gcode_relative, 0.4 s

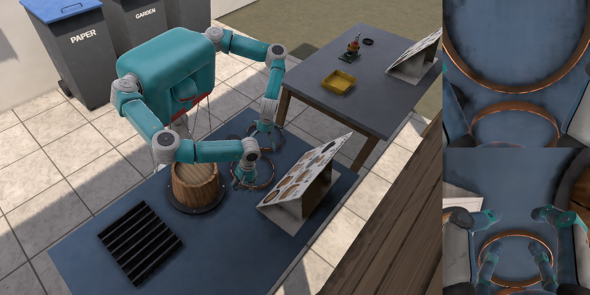R 571 -174 120, 1 -7 -100, -90 44 -4, 50, tips 0 -32 123, 32 0 123, 0 32 123, -32 0 123. L 462 157 58, -1 5 -100, 43 90 4, 126, tips 0 105 99, 104 0 100, 0 -104 100, -104 0 100. Base. Camera 871 -709 1067, -40 51 -76, 78 62 1

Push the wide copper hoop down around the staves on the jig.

T1 G91 G1 X-0.7 Y-0.2 Z-59.9 A-0.2 B-0.1 C0.4 S50.4
